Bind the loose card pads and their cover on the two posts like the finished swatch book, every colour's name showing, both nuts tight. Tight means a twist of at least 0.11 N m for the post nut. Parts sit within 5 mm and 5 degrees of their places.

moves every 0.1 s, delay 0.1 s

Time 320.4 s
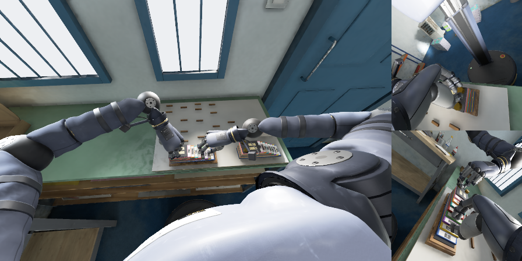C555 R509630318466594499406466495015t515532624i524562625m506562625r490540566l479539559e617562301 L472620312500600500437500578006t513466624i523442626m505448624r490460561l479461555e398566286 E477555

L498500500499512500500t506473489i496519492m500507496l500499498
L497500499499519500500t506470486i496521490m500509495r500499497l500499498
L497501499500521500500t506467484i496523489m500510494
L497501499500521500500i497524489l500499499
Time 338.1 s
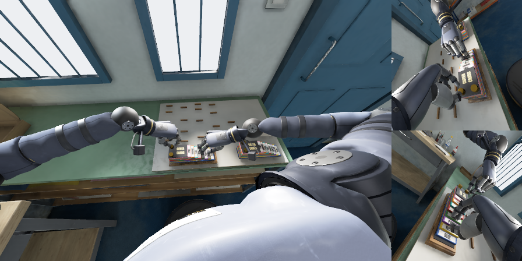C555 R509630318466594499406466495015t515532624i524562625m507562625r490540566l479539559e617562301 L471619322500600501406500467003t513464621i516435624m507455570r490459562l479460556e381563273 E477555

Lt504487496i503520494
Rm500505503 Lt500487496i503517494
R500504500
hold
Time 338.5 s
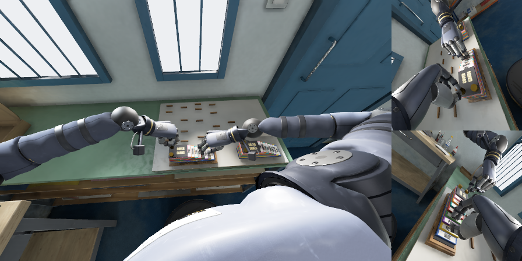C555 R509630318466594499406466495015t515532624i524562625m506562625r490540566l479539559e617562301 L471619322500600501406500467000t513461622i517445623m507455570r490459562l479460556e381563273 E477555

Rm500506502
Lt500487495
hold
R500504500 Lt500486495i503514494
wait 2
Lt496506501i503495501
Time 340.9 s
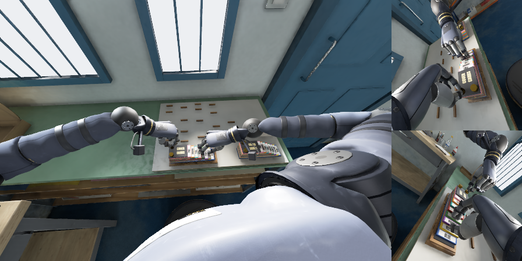C555 R509630318466594499406466495015t515532624i524562625m506562625r490540566l479539559e617562301 L471619322500600500406500467000t516461622i518445623m507455570r490459562l479460556e381563273 E477555

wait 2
Lt495508501i501493501
Lt495510501i502491501
Li501491501
Lt498509501i499494501
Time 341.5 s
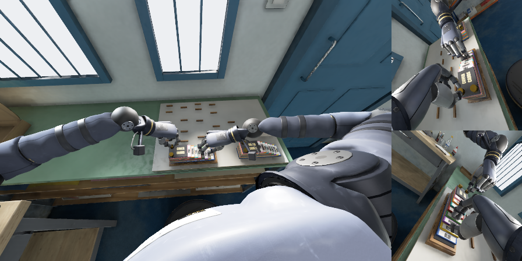C555 R509630318466594499406466495015t515532624i524562625m506563625r490540566l479539559e617562301 L472619321500600500406500467001t514463622i520439624m507455570r490459562l479460556e381563273 E477555

Lt501509501i497498500
Rm500503502 Lt502508501i496499500
Lt502506502i497501500
Lt502496500i500507499
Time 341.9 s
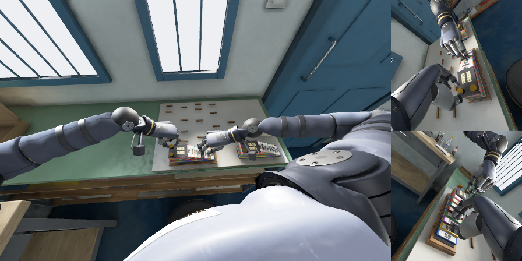C555 R509630318466594499406466495015t515532624i524562625m506562625r490540566l479539559e617562301 L471619321500600500406500467010t515470623i516435624m507455570r490459562l479460556e381563273 E477555

Lt502485497i502516496
Rm501504502 Lt502480494i503520494
Lt497482495i503518494
hold
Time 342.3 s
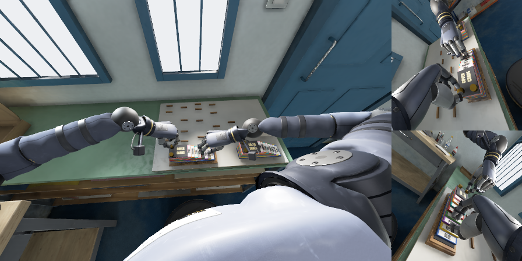C555 R509630318466594499406466495015t515532624i524562625m506562625r490540566l479539559e617562301 L471619322500600500406500467000t516462622i517445623m507455570r490459562l479460556e381564273 E477555

hold
R500505500 Lt497488495
hold
Rm500504502 Lt497488495i502513494
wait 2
Lt497487495
R500504500 Lt500490496i501510496
Lt498500499i500500499
Lt497509501i500491501
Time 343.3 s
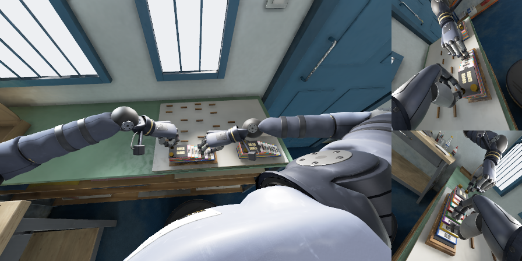C555 R509630318466594499406466495015t515532624i524562625m506562625r490540566l479539559e617562301 L471619322500600500406500467000t516461622i517445623m507455570r490459562l479460556e381563273 E477555

Lt497511501i500490501
Rm500504503
Lt499509502i499496501
hold
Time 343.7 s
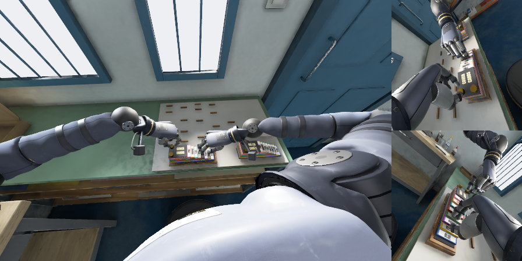C555 R509630318466594499406466495015t515532624i524562625m506562625r490540566l479539559e617562301 L472619321500600500406500467005t515465622i517436624m507455570r490459562l479460556e381563273 E477555

Rm500503502 Lt500501500
R500505500 Lt501498500m500500501
Lt501501501i499500500m499501504r500501503l500500502
Li499500501m499501504r500502503
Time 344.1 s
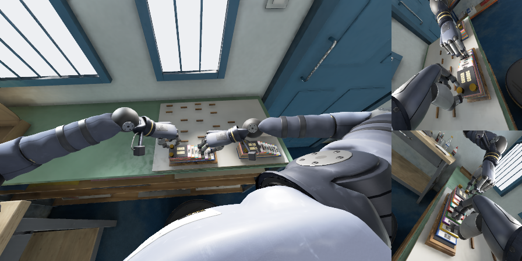C555 R509630318466594499406466495015t515532624i524562625m506561625r490540566l479539559e617562301 L471620321500600500406500467009t515469623i516435625m507455570r490459562l479460556e382564273 E477555

Rm500504502 Lt500499501i499502500r500501503l500501503
Lt500497500i499503500
Lt500496500i500505500
Lt500496500
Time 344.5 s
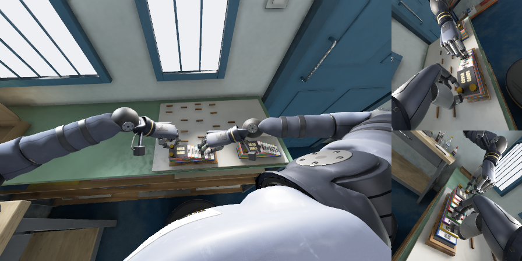C555 R509630318466594499406466495015t515532624i524562625m506561625r490540566l479539559e617562301 L471619321500600500406500467008t515469624i515436625m506456574r490460566l478461559e382564273 E477555

Lt500501500i501504500
Lt501500500i500502500
Rm501505503 Lt502484495i503516494m500500499r500500499l500500499
Lt503469487i505530486m500500497r500500497l501500497
Lt505460480i508537478
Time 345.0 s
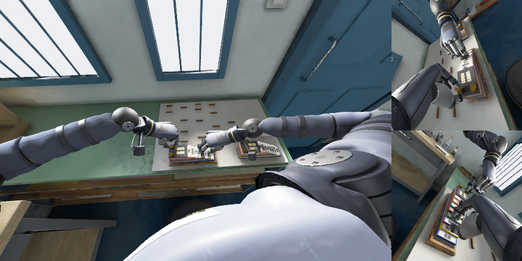C555 R509630318466594499406466495015t515532624i524562625m506562625r490540566l479539559e617562301 L471619321500600500406500467004t516467624i516441625m506456573r490460565l478461559e381564273 E477555

Rm500505502 Lt505462480i507535479m500500497r500500497
Lt505469483i506529482m500500497r500500497l500500498
L499502500t505468482i506530481m500500497l500500498
Lm500500497r500500497l500499498
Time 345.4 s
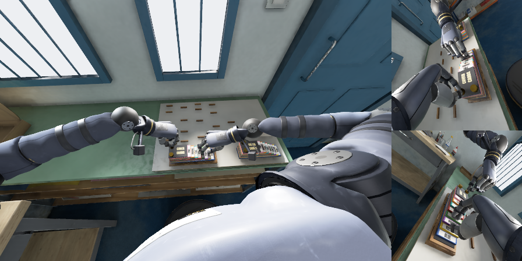C555 R509630318466594499406466495015t515532624i524562625m506562625r490540566l479539559e617562301 L471619322500600500406500467000t515461622i517447623m506456569r490460561l479461555e381563273 E477555

hold
Lm500500497r500499497l500499498
L499501500
Lm500500497l500499498
Lr499499499
